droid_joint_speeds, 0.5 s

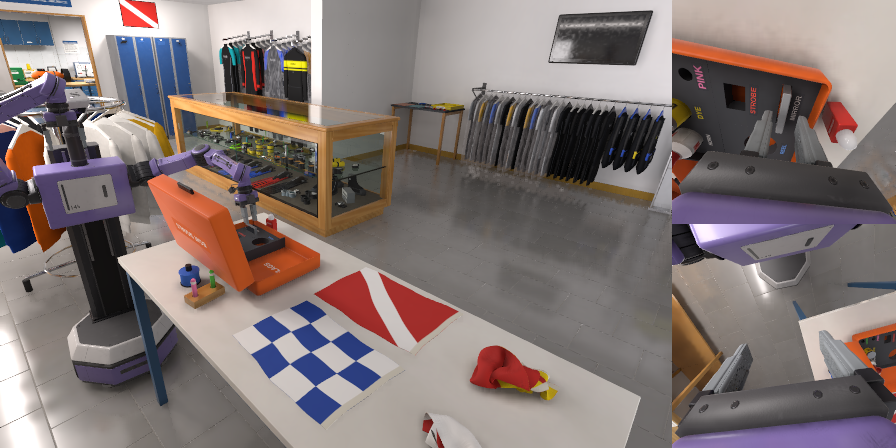R joints 157 18 84 79 90 151 -172, 291 -34 442, 0 0 -100, 0 100 0, 94. L joints 134 64 38 70 -44 -90 32, 560 549 92, 18 3 -98, -13 99 0, 33. Torso joints 634. Base. Camera 2011 -106 776, -72 56 -41, 61 79 2

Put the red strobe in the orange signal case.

[0.00, 0.00, 0.00, 0.00, 0.00, 0.00, 0.00, 0.00, 0.24, 0.25, -0.05, -0.01, -0.29, 0.15, -0.01, 0.46, 0.000, 0.000, 0.000, 0.000]
